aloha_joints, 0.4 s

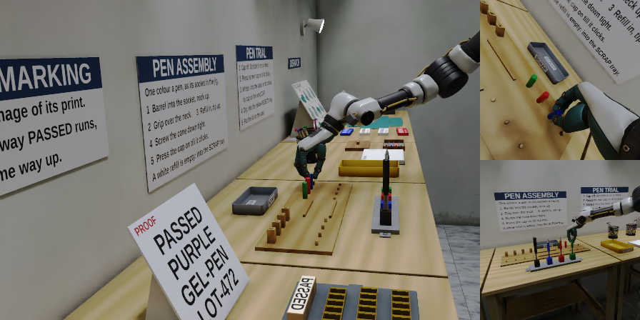R joints 5 44 67 29 -40 24, 425 -622 53, 4 -3 -100, 85 -52 5, 7, tips 15 36 125, 24 56 125, 6 58 126, -10 41 66, -21 39 59. Torso joints 457. Base. Camera 1478 355 394, -62 -76 -20, -77 64 -5
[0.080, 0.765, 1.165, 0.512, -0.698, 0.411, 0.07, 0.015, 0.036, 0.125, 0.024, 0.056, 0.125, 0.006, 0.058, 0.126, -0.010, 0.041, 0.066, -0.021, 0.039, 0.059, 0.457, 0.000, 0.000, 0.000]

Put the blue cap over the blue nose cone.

[0.061, 0.789, 1.207, 0.520, -0.720, 0.437, 0.00, 0.016, 0.045, 0.122, 0.023, 0.052, 0.124, 0.006, 0.053, 0.124, -0.010, 0.041, 0.061, -0.020, 0.039, 0.056, 0.457, 0.000, 0.000, 0.000]
